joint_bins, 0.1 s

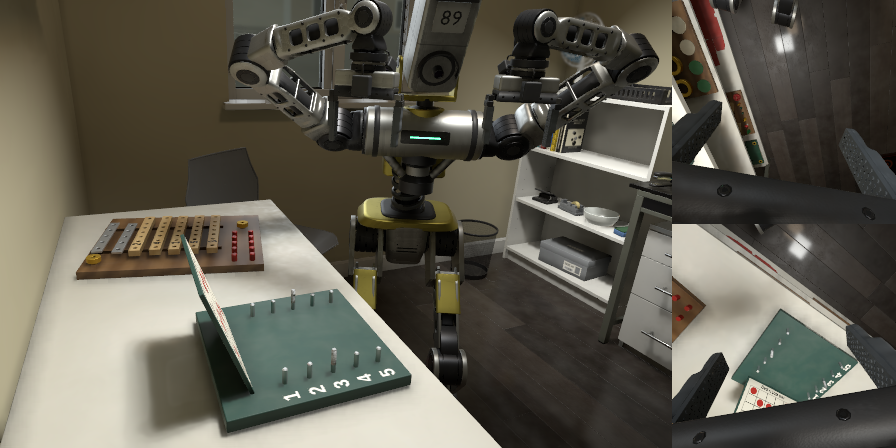R joints 133 39 -96 101 -55 104 -100, 369 -155 322, 3 -1 -100, 28 96 0, 110. L joints 149 42 -108 111 -42 97 -114, 306 152 322, 0 0 -100, 0 100 0, 110. Torso joints 289. Base. Camera 1288 -175 486, -94 -3 -35, -4 100 4

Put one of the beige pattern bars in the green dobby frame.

112 129 140 123 115 132 142 255 128 128 128 128 128 128 128 255 127 128 128 128
